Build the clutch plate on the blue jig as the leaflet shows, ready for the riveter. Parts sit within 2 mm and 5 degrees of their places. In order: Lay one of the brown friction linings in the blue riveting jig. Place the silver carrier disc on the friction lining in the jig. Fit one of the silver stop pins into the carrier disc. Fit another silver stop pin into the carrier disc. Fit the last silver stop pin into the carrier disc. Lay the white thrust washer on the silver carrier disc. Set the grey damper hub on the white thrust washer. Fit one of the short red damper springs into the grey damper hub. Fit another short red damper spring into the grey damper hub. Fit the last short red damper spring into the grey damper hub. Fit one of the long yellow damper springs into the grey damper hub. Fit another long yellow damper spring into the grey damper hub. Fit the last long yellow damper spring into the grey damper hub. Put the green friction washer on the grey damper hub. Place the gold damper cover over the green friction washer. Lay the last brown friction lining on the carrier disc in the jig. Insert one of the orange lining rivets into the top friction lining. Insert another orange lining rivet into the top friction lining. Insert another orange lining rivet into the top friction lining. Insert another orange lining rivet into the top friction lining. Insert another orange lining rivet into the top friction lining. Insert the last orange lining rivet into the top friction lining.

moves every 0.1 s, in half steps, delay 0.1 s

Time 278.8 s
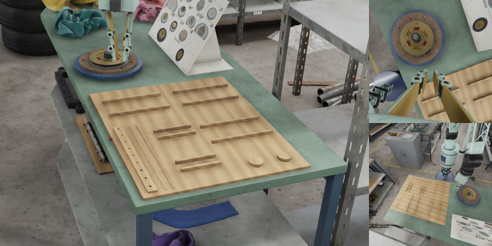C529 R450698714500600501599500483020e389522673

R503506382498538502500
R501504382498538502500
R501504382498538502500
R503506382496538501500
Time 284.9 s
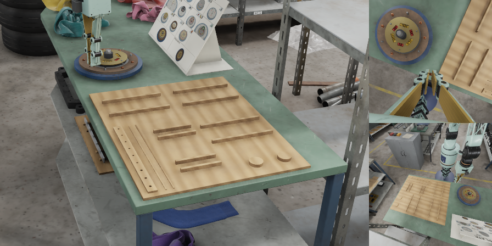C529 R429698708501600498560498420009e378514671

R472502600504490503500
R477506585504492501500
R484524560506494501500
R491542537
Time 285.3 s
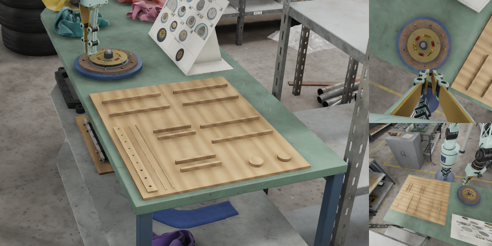C529 R423698729501600498565498424009e374517683

R497548518
R499538504
R500522498
hold
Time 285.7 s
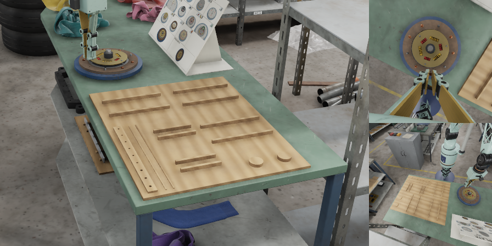C529 R422706734500600499566500425009e377523689

hold
hold
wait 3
R500510500
R498518502498500500500
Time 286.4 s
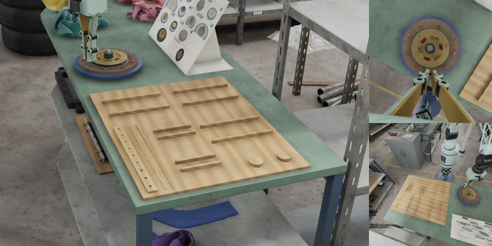C529 R422707734500600500566500425009e378523689

R498522502
R498520502
R500518500500500498500
R500516500
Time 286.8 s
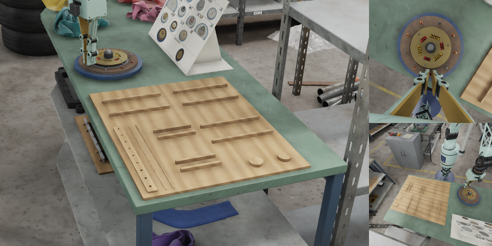C529 R422711734500600499566499425009e379526691

R500510500
R500508500
R500506500
hold
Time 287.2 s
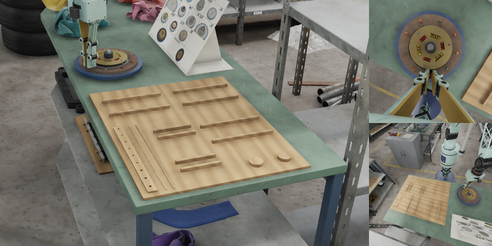C529 R422714734501600499566499425009e380527692

hold
R500502500500500500510
R500502500500500500507
hold
hold
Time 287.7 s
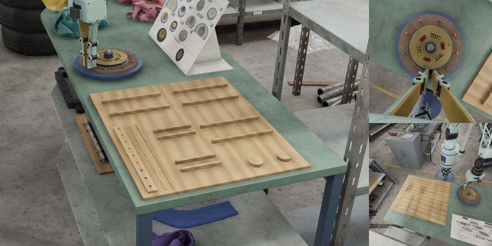C529 R422714734500600500566499425018e380527692

hold
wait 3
R498490500500500500540
R500472500500500500540
R500446498500498498540
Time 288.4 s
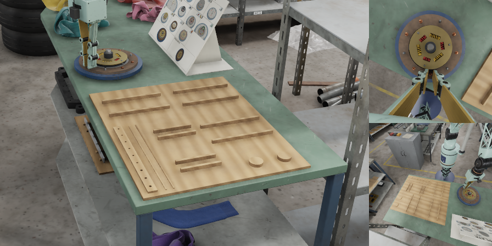C529 R422713734500600500566499425016e380527692

R505430495502494498540
R510438490505488497540
R515458485505480495540
R520480482507472493540
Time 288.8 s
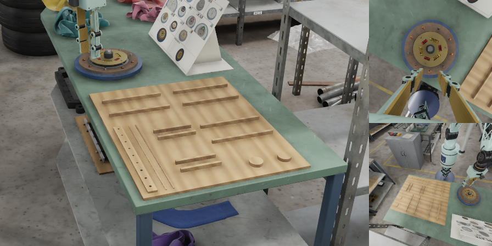C529 R423701733502600502569500428062e374519685

R525488478510468492540
R530492473512466492540
R528492473512464492540
R525492476511468494531
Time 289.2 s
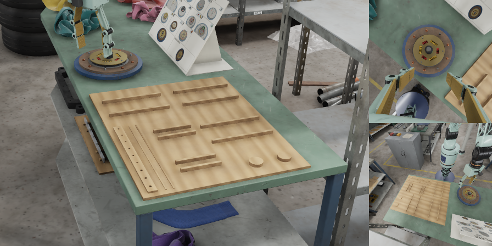C529 R428698728507599509583500445120e374515678

R522494480511472494500
R522496480511474496500
R518496479511474496500
R520494482511474496500
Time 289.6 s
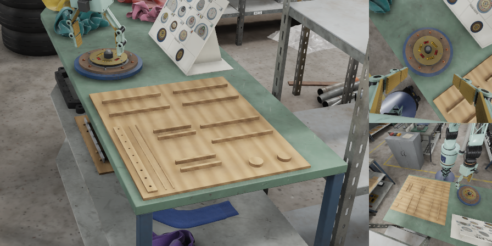C529 R432697724507598519593500464150e377513670

R520494482511472496500
R520494480511472498500
R523494478513470498500
R525492478515468499500
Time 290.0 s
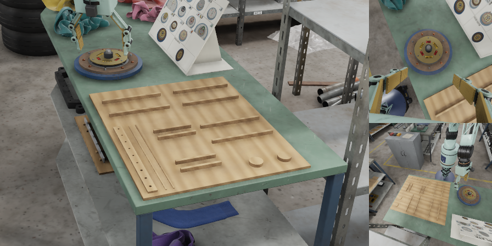C529 R436695720505596527599499483150e381513664

R527492475516466501500
R527494475516466501500
R525494476514468503500
R516496483510476502500
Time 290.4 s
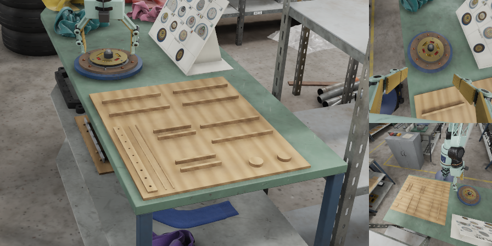C529 R442694715498593537600500507150e389514656

R510498490508486502500
R503500495504494501500
hold
R500500500
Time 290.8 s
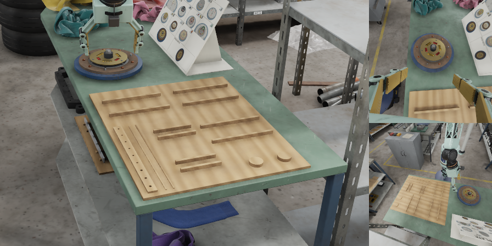C529 R444693712492591542598500519150e394517652

hold
hold
hold
hold
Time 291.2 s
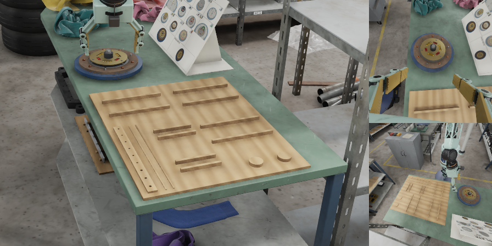C529 R444693712492591542598500519150e393517652

hold
hold
hold
hold
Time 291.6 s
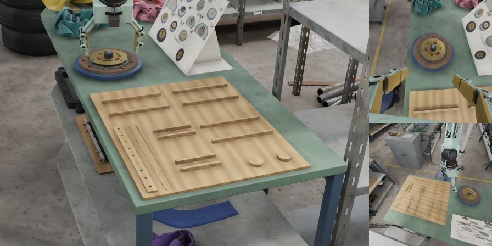C529 R444693712492591542598500519150e393516652

done
